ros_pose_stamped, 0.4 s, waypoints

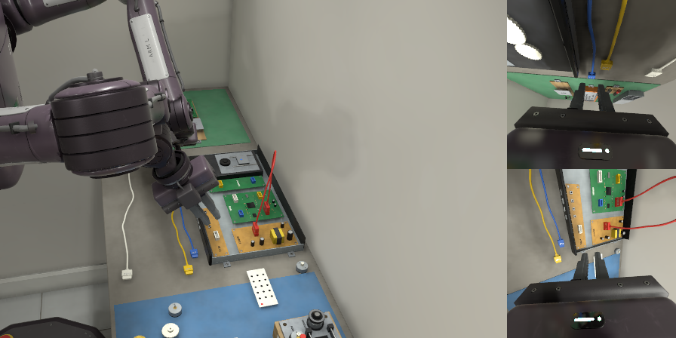R 461 -148 115, 50 0 -87, 87 1 50, 12. L 434 218 41, 1 69 -72, -100 1 0, 23. Base. Camera 296 -869 774, 26 76 -59, 96 -27 7
right_pose: {position: {x: 0.4609, y: -0.1477, z: 0.1151}, orientation: {x: 0.681, y: 0.685, z: 0.183, w: 0.184}}
right_gripper: {position: 0.0122}
left_pose: {position: {x: 0.4336, y: 0.2177, z: 0.0407}, orientation: {x: -0.654, y: 0.658, z: 0.262, w: 0.266}}
left_gripper: {position: 0.0232}
base: {forward: 0.0000, left: 0.0000, turn_left: 0.000}

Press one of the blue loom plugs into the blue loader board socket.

right_pose: {position: {x: 0.4611, y: -0.1480, z: 0.1151}, orientation: {x: 0.681, y: 0.685, z: 0.183, w: 0.184}}
left_pose: {position: {x: 0.4351, y: 0.2218, z: 0.0150}, orientation: {x: -0.655, y: 0.656, z: 0.265, w: 0.266}}
